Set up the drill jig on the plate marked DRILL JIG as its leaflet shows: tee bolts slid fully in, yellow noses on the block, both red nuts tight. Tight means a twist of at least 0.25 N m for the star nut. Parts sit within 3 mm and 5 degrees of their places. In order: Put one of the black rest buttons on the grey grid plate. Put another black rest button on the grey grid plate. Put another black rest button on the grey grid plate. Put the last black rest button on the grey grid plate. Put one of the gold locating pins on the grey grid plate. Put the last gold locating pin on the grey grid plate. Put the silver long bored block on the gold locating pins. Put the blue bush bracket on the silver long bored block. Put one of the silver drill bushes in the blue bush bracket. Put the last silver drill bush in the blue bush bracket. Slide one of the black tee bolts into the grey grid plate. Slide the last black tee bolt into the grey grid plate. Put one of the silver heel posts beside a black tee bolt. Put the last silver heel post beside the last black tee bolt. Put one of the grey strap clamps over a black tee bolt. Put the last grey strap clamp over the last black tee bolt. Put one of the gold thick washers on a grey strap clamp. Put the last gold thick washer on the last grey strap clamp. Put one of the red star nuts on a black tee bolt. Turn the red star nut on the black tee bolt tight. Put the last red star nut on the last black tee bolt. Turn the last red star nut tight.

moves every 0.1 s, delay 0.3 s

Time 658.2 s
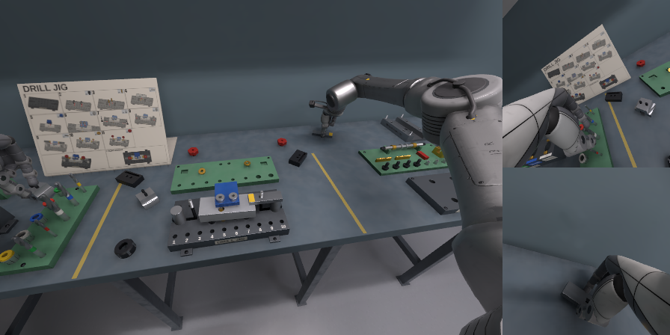C541 R580607439500600500533500594011t515531634i516570635m507547571r489545562e597534333 L390565314500600500538500408006t516466634i517433635m507453580r489457571e351515217 E491541

R488446487500495500500t501518494e503471491
R481451481500495500500t501518494
R473462473500496500500t501518494
R467475466499496500500t501518495
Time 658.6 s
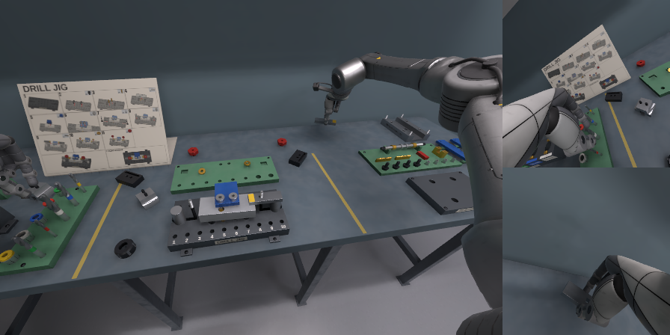C541 R578587437500600501529499596012t515531634i516570635m507548568r489546560e600522330 L390565314500600500538500408006t516466634i517433635m507453580r489457571e351515217 E491541

R462488462499496500500t501518495
R461497461499496500500t501518495
R460501460499495500500t501519494
R460502460499495500500t501519494e497487495
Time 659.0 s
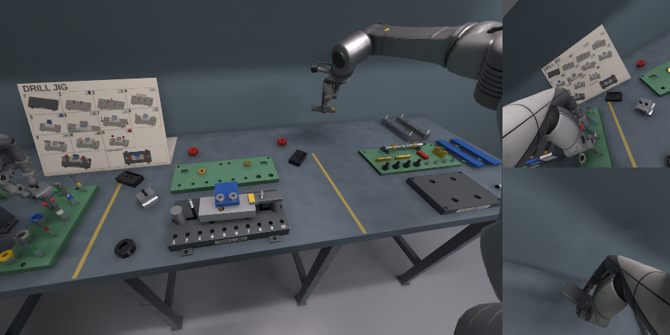C541 R566573425500600501523499597012t515531634i516570635m507548568r489546560e603511323 L390565314500600500538500408006t516466634i517433635m507453580r489457571e351515218 E491541

R459502460499496501500t501519494e494487497
R459501459499496501500t501519494e492488499
R459501459498496500500t501519494e490490501
R460502460498495500500t501519494e487491503
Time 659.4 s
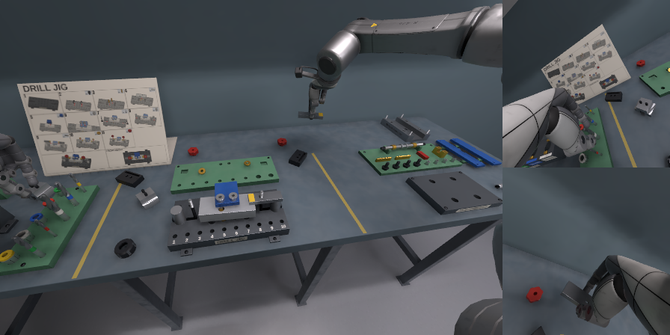C541 R549574409501600501516499599012t515531634i516570635m507548568r489546560e603505320 L390565314500600500538500408006t516466634i517433635m507453580r489457571e351515218 E491541

R460502461499495500500t501519494e485491504
R460502460499496500500t501519494e482490505
R460502460499496500500t501519494e479491506
R460502460499496500500t501519494e477491506
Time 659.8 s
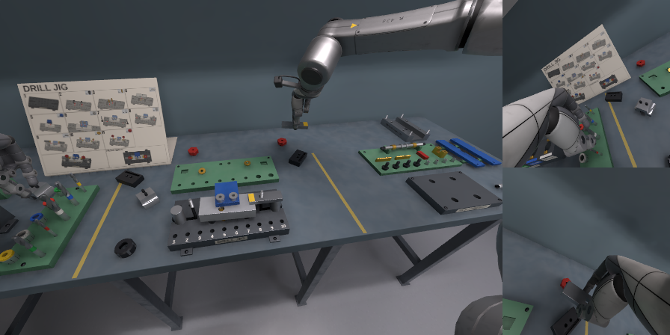C541 R534575395500600501511499599012t515531634i516570635m507548568r489546560e601501320 L390565314500600500538500408006t516466634i517433635m507453580r489457571e351515218 E491541

R460501460500495500500t501519494e475491507
R460501460500495500500t501519494e472491507
R461501460499496501500t501519494e469491507
R462502461499496500500t501519494
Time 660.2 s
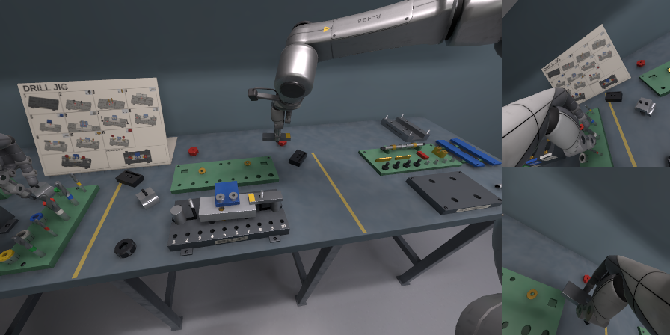C541 R517576378501600500505500600012t515531634i516570635m507548568r489546560e593496322 L390565314500600500538500408006t516466634i517433635m507453580r489457571e351515218 E491541

R461501460499495500500t501519494
R461501460499495500500t501519494
R461501461500496501500t501519494
R462501461500496500500t501519494e457493501
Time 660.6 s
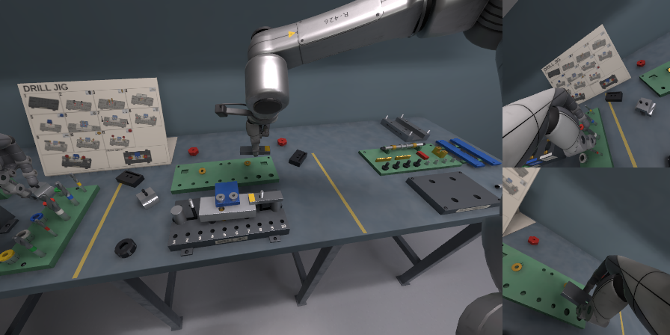C541 R498577359501600501497499600012t515531634i516570635m507548568r489546560e576492325 L390565314500600500538500408006t516466634i517433635m507453580r489457571e351515218 E491541

R461501461500496500500t501519494e454493499
R461501460499495500500t501519494e454495498
R461501460499495500500t501519494e454497496
R463501462500496501500t501519494e454498494
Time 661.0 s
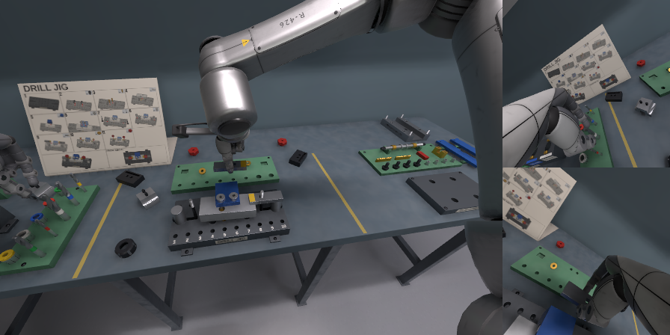C541 R483578345501600500492500600012t515531634i516570635m507548568r489546560e563489325 L390565314500600500538500408006t516466634i517433635m507453580r489457571e351515218 E491541

R470503469500497501500t501519494e462501495
R479505477t501519494e471503496
R489504487t501519494
Rt501519494
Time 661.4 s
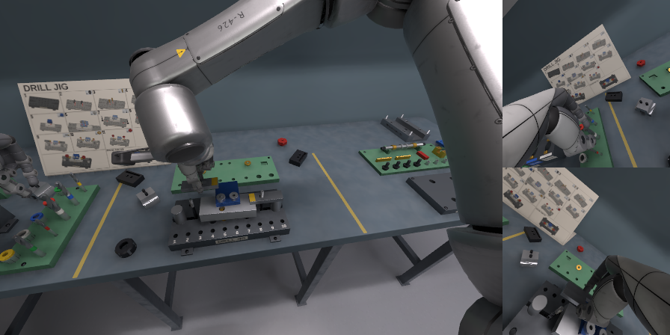C541 R467579329501600500486500599012t515531634i516570635m507548568r489546560e544487323 L390565314500600500538500408006t516466634i517433635m507453580r489457571e351515218 E491541

Rt501519494
R502498499500499500500t501519494
Rt501519494
Rt501519494
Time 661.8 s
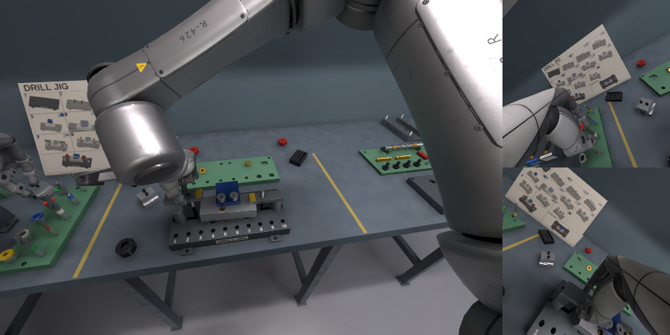C541 R460581323501600500485500599012t515531634i516570635m507548568r489546560e536487322 L390565315500600500538500408006t516466634i517433635m507453580r489457571e351515218 E491541

Rt501519494
Rt501519494
R502499500t501519494
R503499500t501519494
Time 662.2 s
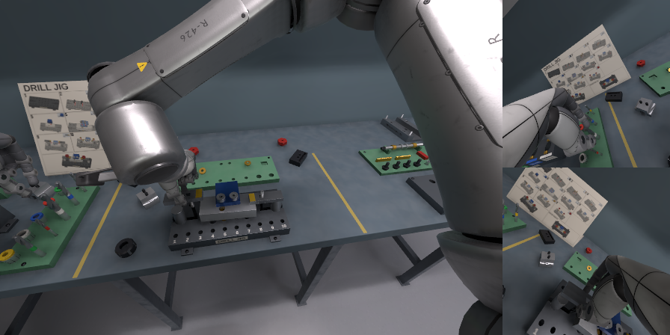C541 R460581323501600500484500599012t515531634i516570635m507548568r489546560e536487322 L390565315500600500538500408006t516466634i517433635m507453580r489457571e351515218 E491541

Rt501519494
Rt501519494
Rt501519494
Rt501519494
R501499500500500501500t501519494
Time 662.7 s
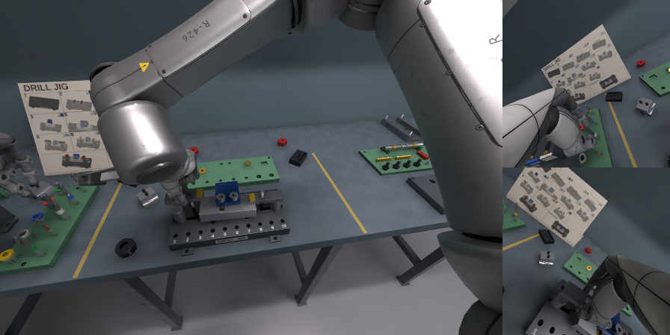C541 R461581323501600500484500599012t515531634i516570635m507548568r489546560e536487322 L390565315500600500538500408006t516466634i517433635m507453580r489457571e351515218 E491541

R502500500500500502500t501519494
R502502500499500503500t501519494
R502503500t501519494
R501503499t501519494
R501504499t501519494
R501504499t501519494
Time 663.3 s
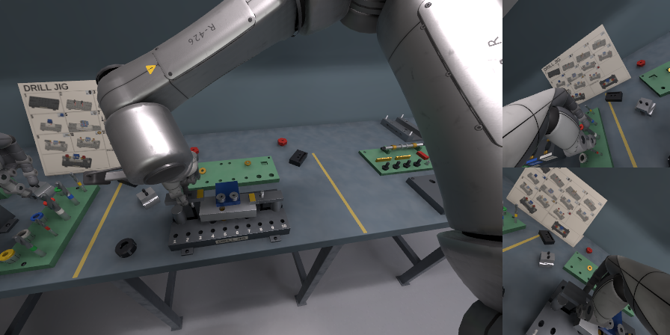C541 R461582323498600499484501599012t515531634i516570635m507548568r489546560e537488323 L390565315500600500538500408006t516466634i517433635m507453580r489457571e351515218 E491541

R501504499t501519494
R501504499t501519494
R501504499t501519494
R501504499t501519494
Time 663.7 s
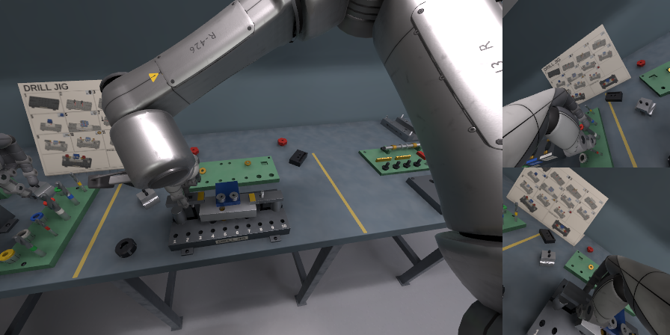C541 R461584323498600499484501599012t515531634i516570635m507548568r489546560e537489324 L390565315500600500538500408006t516466634i517433635m507453580r489457571e351515218 E491541

R501504499t501519494
R501504499t501519494
R501503499t501519494
R501503499t501519494
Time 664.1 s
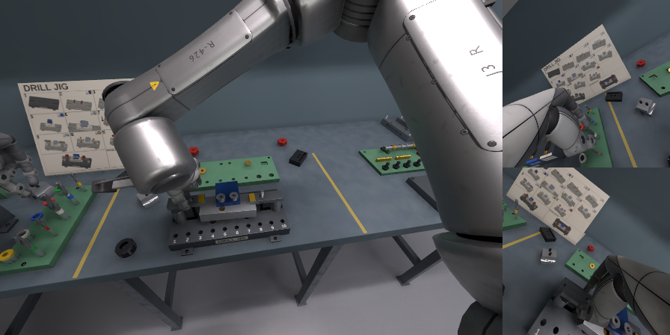C541 R461587323498600499484501599012t515531634i516570635m507548568r489546560e535491325 L390565315500600500538500408006t516466634i517433635m507453580r489457571e351515218 E491541

R502504499t501519494
R502504499t501519494
R501504499t501519494
R501503499t501519494
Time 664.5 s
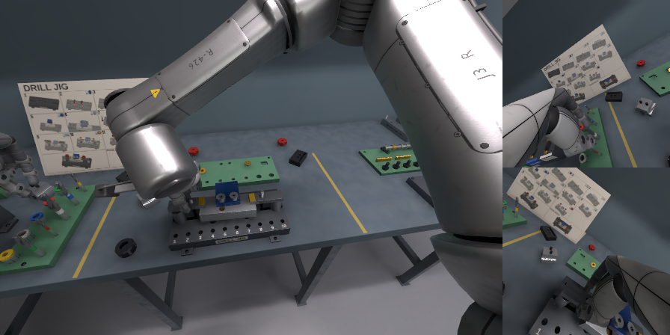C541 R461589323498600499484501599012t515531634i516570635m507548568r489546560e535492325 L390565315500600500538500408006t516466634i517433635m507453580r489457571e351515218 E491541

Rt501519494
Rt501519494
Rt501519494
Rt501519494
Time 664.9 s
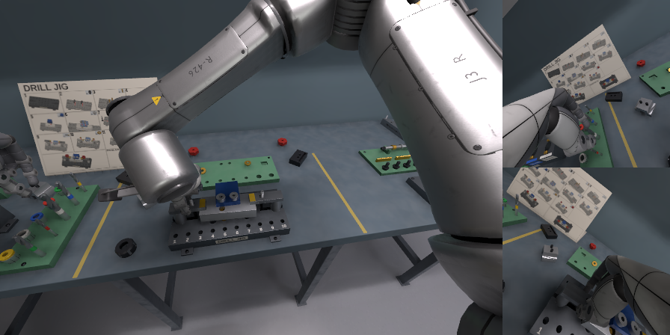C541 R461591323498600499484501599012t515531634i516570635m507548568r489546560e534493326 L390565315500600500538500408006t516466634i517433635m507453580r489457571e351515218 E491541

R501500499t501511497i502490497
Rt500501500i500499500
Rt500499500i500501500
hold
Rt500499500i500501500
Rt500499500
Rt499496500i500504500
hold
Rm500499502r500499502
Rm500499506r500499506
Rm499498508r500499507
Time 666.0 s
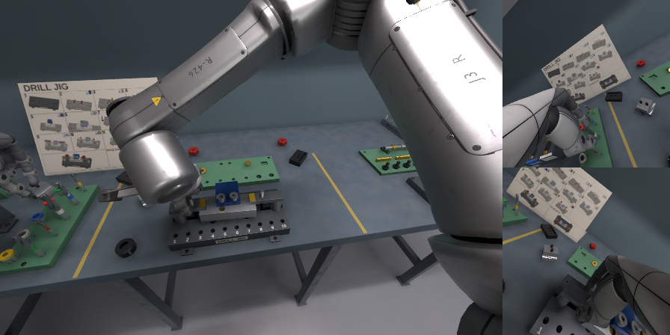C541 R461591323498600499484501599018t515527634i516574635m507548568r489546560e534493326 L390565315500600500538500408006t516466634i517433635m507453580r489457571e351515218 E491541

Ri500501500m499499508r500499506
Rm500500502r500499505
Rm500500502r500499504
R502492499m500500502r500499503
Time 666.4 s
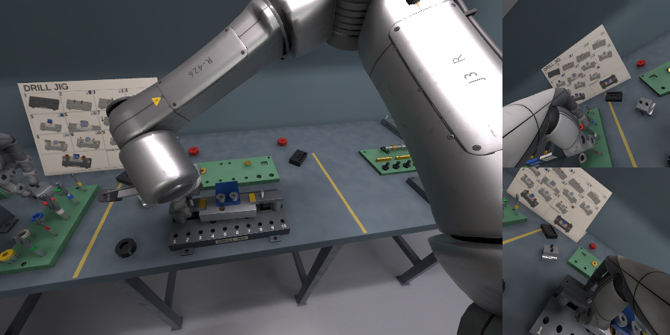C541 R461591323498600499484501599020t514525634i516576635m507546575r489545566e534493326 L390565315500600500538500408006t516466634i517433635m507453580r489457571e351515218 E491541

R502477499
R501469503501503500500m500501502
R500473509500508500500
R500481514500513499500
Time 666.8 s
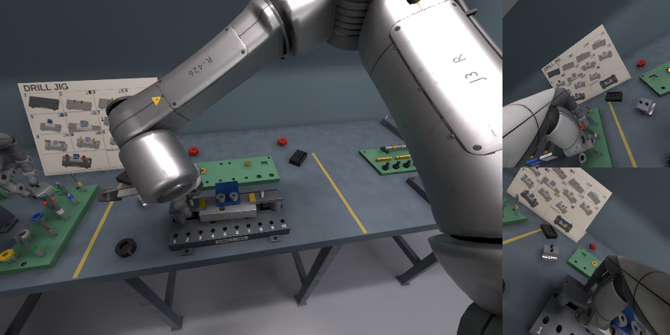C541 R461589323498600499484501599020t514525634i516577635m507546578r489544571e536491325 L390565315500600500538500408006t516466634i517433635m507453580r489457571e351515218 E491541

R500485518500516499500e493495495
R500487518500517499500m500500501
R500487517500517500500
R500488517501517500500
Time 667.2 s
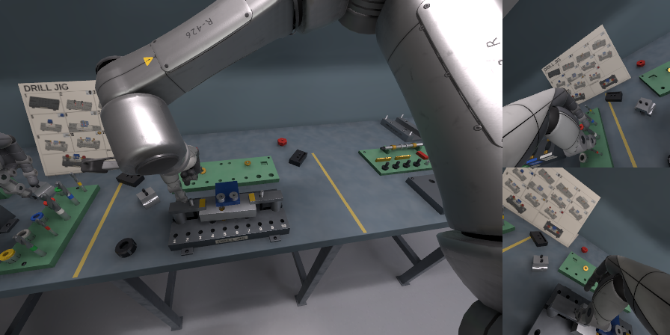C541 R461578328499600500497500600021t514525634i516577635m507547580r489543571e536487322 L390565315500600500538500408006t516466634i517433635m507453580r489457571e351515218 E491541

R500488518501517499500
R500488518501517499500
R500488518500517500500
R500489518500516500500
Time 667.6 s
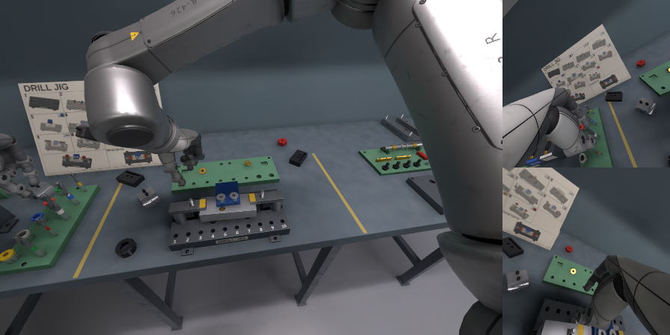C541 R460574335499600500519500598021t514525634i516577635m507547580r489543571e534487321 L390565315500600500538500408006t516466634i517433635m507453580r489457571e351515218 E491541

R501490518500514499500
R501493514501510499500
R501497506
R501499501
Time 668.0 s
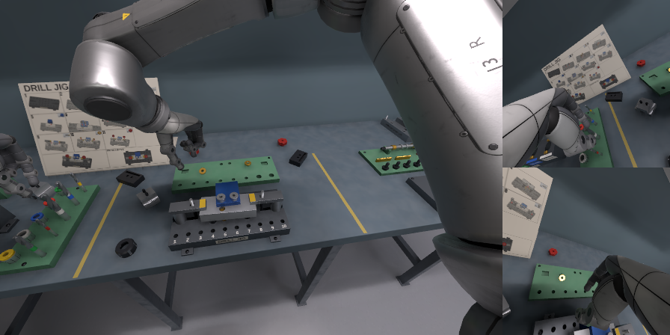C541 R460569343500600500543500590021t514525634i516577635m507547580r489543571e530488321 L390565315500600500538500408006t516466634i517433635m507453580r489457571e351515218 E491541

hold
hold
Rt500499500i500501500
Rt499492502i500509502
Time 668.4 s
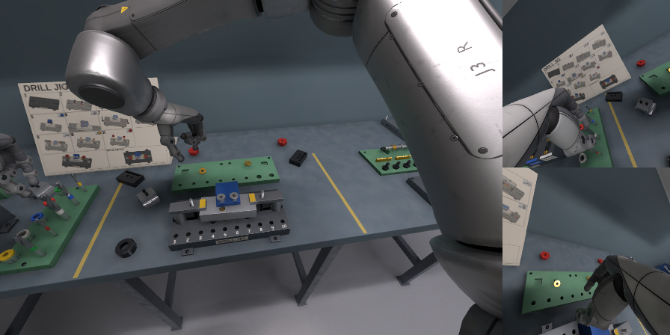C541 R460568347501600500551499586021t514525634i516577635m507547580r489543571e528489321 L390565314500600500538500408006t516466634i517433635m507453580r489457571e351515218 E491541

Rt497480502i500519502
Rt495471500i500529499
Rt496473497i500525497
Ri500516497
hold
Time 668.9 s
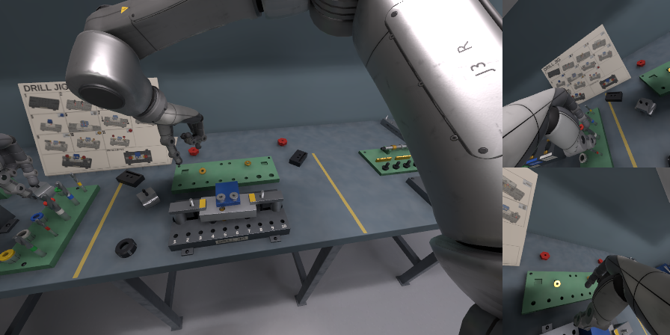C541 R460568347501600501551499586049t511506636i516596637m507547580r489543571e528488321 L390565315500600500538500408006t516466634i517433635m507453580r489457571e351515218 E491541

hold
hold
R501507505502505502500t501506501i500497501
R501515512504510503500t501510501i500493501
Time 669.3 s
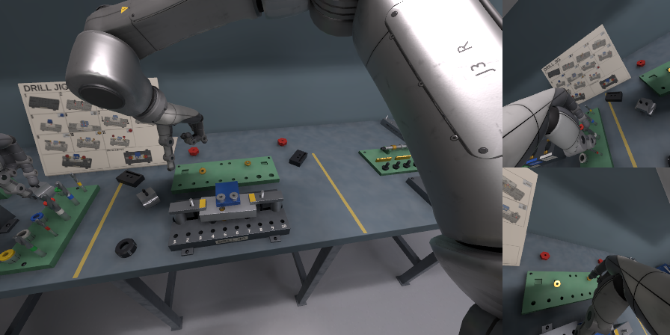C541 R460568347501600501551499586074t509490633i516613634m507547580r489543571e528488321 L390565315500600500538500408006t516466634i517433635m507453580r489457571e351515218 E491541

R501519515506513503500t502512501i500491501
R500520515507514504500t502511500i500490500
R500519515508515504500t502510498i500490500
R501520514508515503500t502510494i500490497
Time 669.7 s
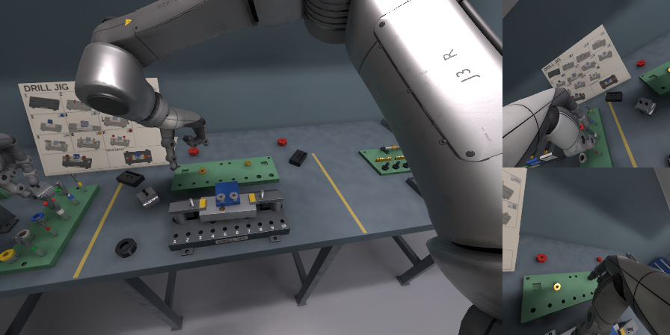C541 R459573351498600505561497579060t510499634i516605635m507547580r489543571e525492322 L390565315500600500538500408006t516466634i517433635m507453580r489457571e351515218 E491541

R501520514508515502500t502510491i500490494
R500520514509515502500t502510490i500490491
R500519514509515501500t502510494i500490491
R500520514508515501500t502509497i501490494
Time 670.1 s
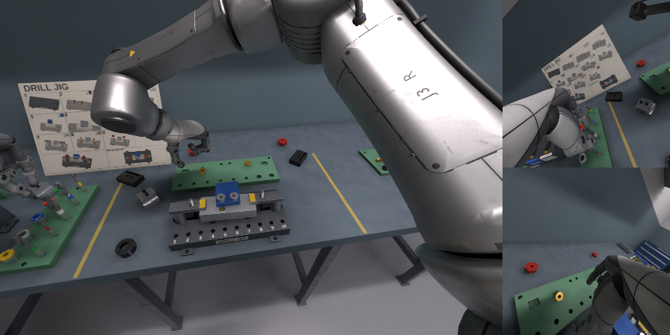C541 R459582359496598517577492563040t513513629i516591633m507547580r489543571e519499323 L390565314500600500538500408006t516466634i517433635m507453580r489457571e351515218 E491541

R500520514508515501500t501505500i501496499
R500520514509514501500t499498502i500498499m500500499
R500519512508512500500t498492503i500498500m499500500
R500518509505509500500t499496499i500496499
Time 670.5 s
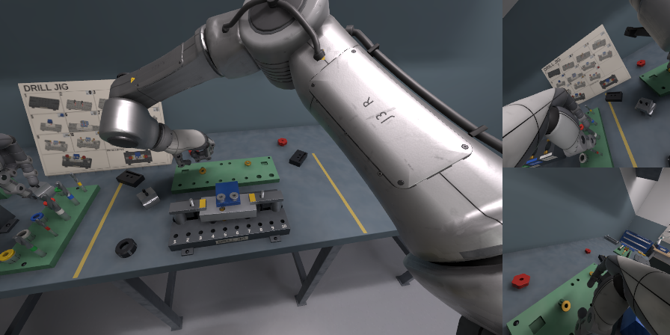C541 R459591366500596529589487543023t515524623i517579624m507547580r489543571e510508324 L390565314500600500538500408006t516466634i517433635m507453580r489457571e351515218 E491541

R500511505503505500500t500502498
hold
R502499499t501504499i500499500m501500500
Rt501504499i500499500
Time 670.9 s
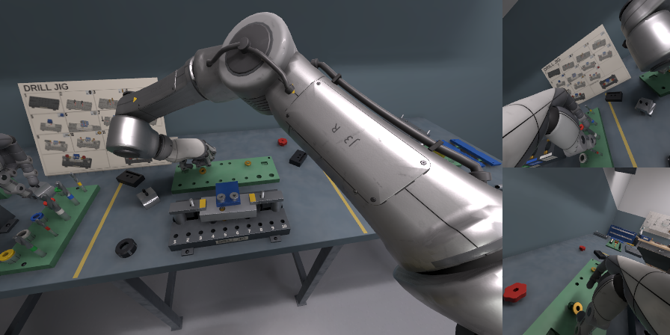C541 R458598370504593536594484529026t514519623i517577624m506547580r489543571e505517323 L391565314500600500538500408006t516466634i517433635m507453580r489457571e352515218 E491541

R501500499t500502499i500498499
R501509500498499504500t500501500i500499500
R502518500497498507500
R503519500t500504500i500497500m500500499r500500499
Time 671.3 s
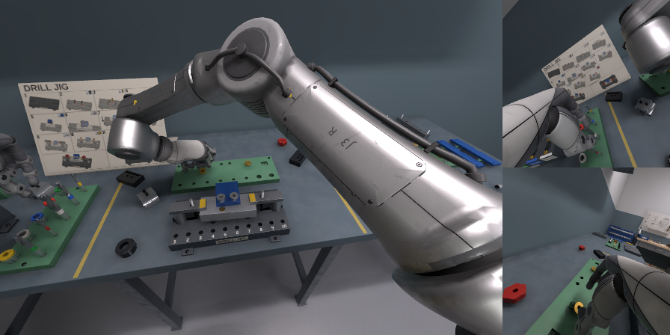C541 R458598370504593537594484529021t515524622i517575623m507547580r489543571e504517323 L390565314500600500538500408006t516466634i517433635m507453580r489457571e351515218 E491541

R502515499t500501500i500501500m499500500r500500501
R500508498t500502500i500501500
R500502499m500500501r500500501
Re498500498
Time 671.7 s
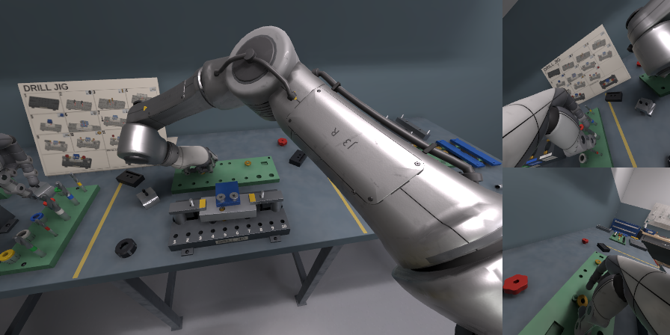C541 R458605370498594534595491531019t516525622i517574623m507547580r489543571e507519326 L390565314500600500538500408006t516466634i517433635m507453580r489457571e351515218 E491541

Rt500501500i500498500
Rt501505500i501495500
hold
Rt501505500i501495500
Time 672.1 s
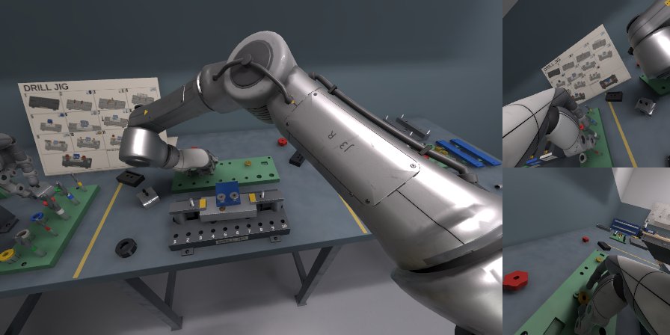C541 R458606370498594534595491531018t516526622i517575623m507547581r489543572e506520326 L390565314500600500538500408006t516466634i517433635m507453580r489457571e351515218 E491541

Rt501505500i500495500
Rt501505500
Rt501505500i500495500
Rt501505500i501495500
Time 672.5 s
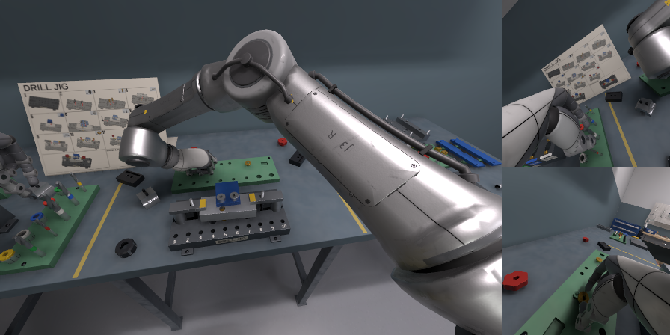C541 R458606370498594534595491531011t517532622i518570623m507547581r489543572e506520326 L390565314500600500538500408006t516466634i517433635m507453580r489457571e351515218 E491541

Rt500502499i500498499m500500499r500500499
Rt500505498i501495497m500500497r500500497
Rm500500496
Rt501506498i501494497r500500497
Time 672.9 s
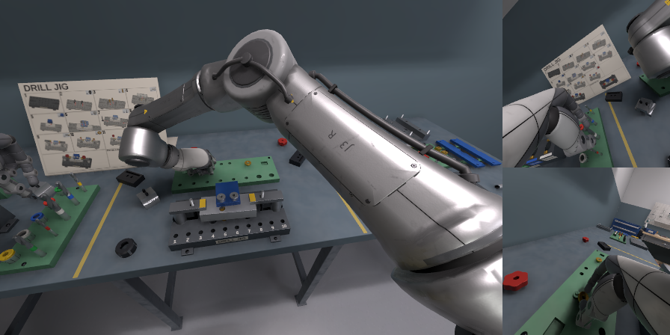C541 R458606370498594534595491531006t517535623i518567625m507547580r489543572e506520326 L390565314500600500538500408006t516466634i517433635m507453580r489457571e351515218 E491541

Rt501505499i501496499m500500497r500500497
Rt500504499m500500497r500500497
Rm500500497r500501497
Rm500501498
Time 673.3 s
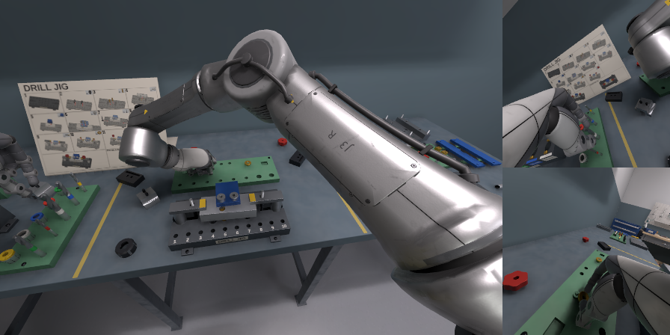C541 R458606370498594534595491531006t517535622i518567624m507547576r489543568e506520326 L390565314500600500538500408006t516466634i517433635m507453580r489457571e351515218 E491541

hold
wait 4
R501495499
R502490498499499501500
R503485489498495500500
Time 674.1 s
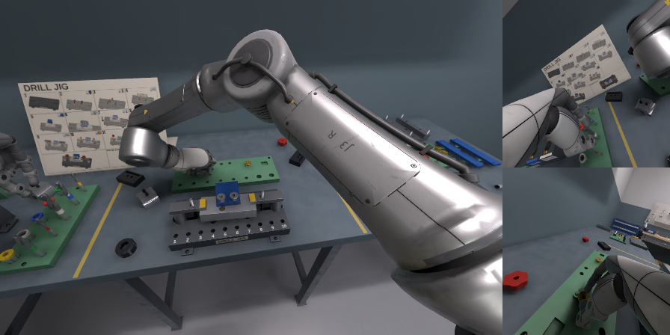C541 R458606370498594534595491531006t517535622i519567624m507548573r489544565e506520326 L390565314500600500538500408006t516466634i517433635m507453580r489457571e351515218 E491541

R504482479496490499500
R505480473495486499500
R505481471494484498500
R505482471493484497500t501504499
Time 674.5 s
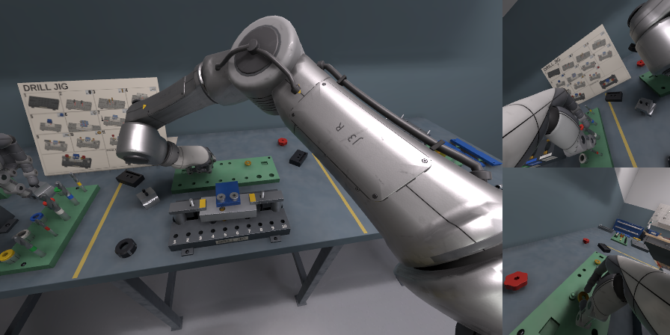C541 R459602367496595532593491536006t517535622i519567624m507548573r489544565e508516325 L391565314500600500538500408006t516466634i517433635m507453580r489457571e351515218 E491541

R504482471493484497500t501505499i500495498m500500499r500501499
R504482472494484497500i500494498m500500498r500501498
R504483471494484497500t501506498i501494497m500500497r500501498
R504483470494484496500r500501498
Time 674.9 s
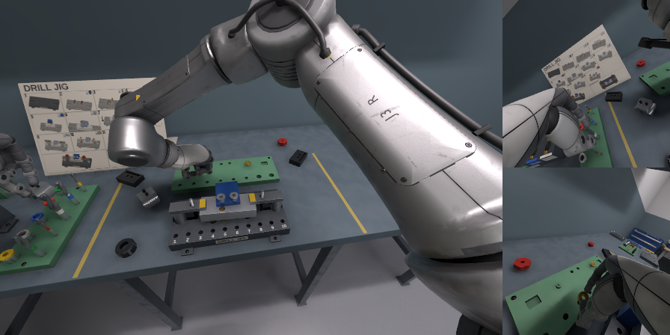C541 R460594355493597523582492557006t517535622i519567624m507548573r489544565e515505325 L390565314500600500538500408006t516466634i517433635m507453580r489457571e351515218 E491541

R504483470494484496500m500501498
R504483470494484496500r500500499
R504484470495484495500
R504486469495484495500e505485491
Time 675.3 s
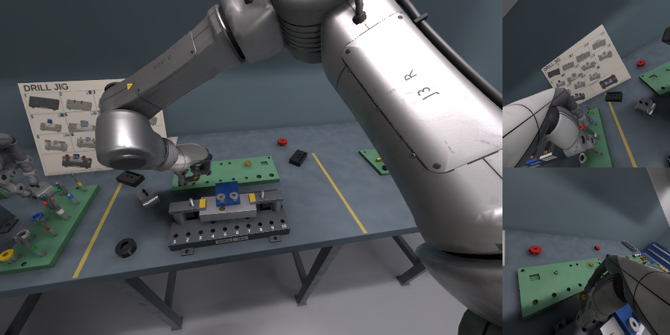C541 R461588343494599513565494576006t517535622i518567624m507548570r489546562e520496323 L390565314500600500538500408006t516466634i517433635m507453580r489457571e351515218 E491541

R504489469496485495500
R503497475497488496500
R503506482498492497500
R502507490498496499500
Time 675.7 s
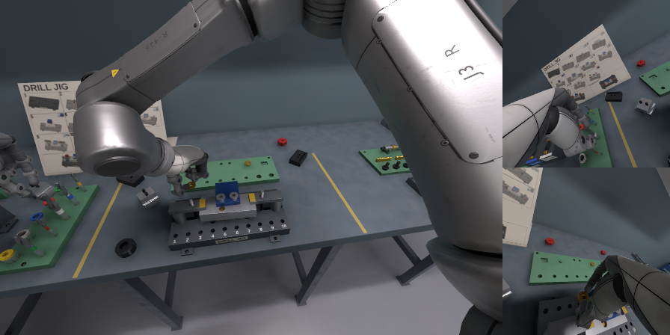C541 R463582330498600505545496589007t517535622i519567624m507549569r489546562e524489319 L390565315500600500538500408006t516466634i517433635m507453580r489457571e351515218 E491541

Rt501504499i500496499m500499501r500500501
Rm500499502r500499502
R501499499500500500500m500499503
Rr500499502
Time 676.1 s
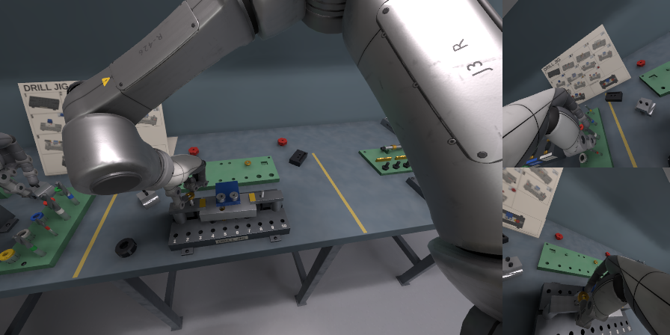C541 R464583323501600503536497593007t517535622i518567624m507548569r489546562e524488318 L390565315500600500538500408006t516466634i517433635m507453580r489457571e351515218 E491541

R501501500
R502503500
R502505499
R502505499
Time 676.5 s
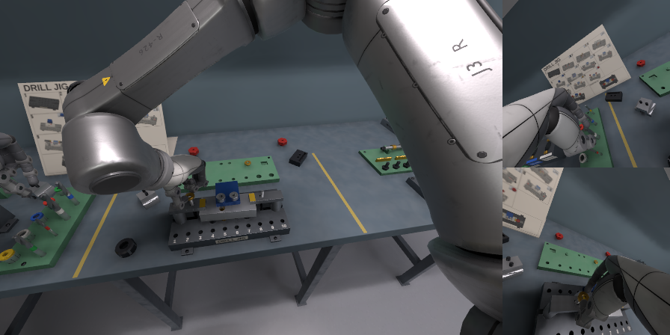C541 R463583323501600503536497593006t517535623i518567624m507547572r489545564e524488318 L390565315500600500538500408006t516466634i517433635m507453580r489457571e351515218 E491541

R501504499
R501504499
R501504499
R501504499
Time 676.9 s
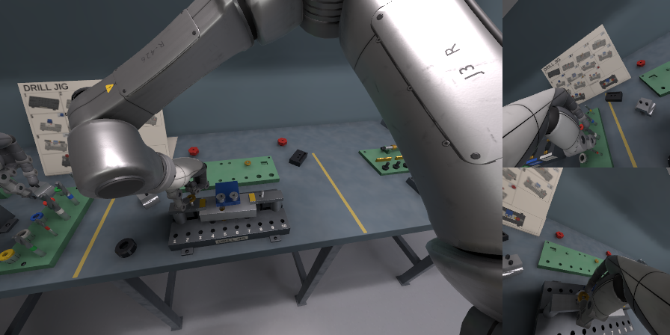C541 R464585324501600502536497593006t517535623i518567624m507547572r489545564e523489319 L390565315500600500538500408006t516466634i517433635m507453580r489457571e351515218 E491541

R501504499
R502504499
R502504499
R501504500
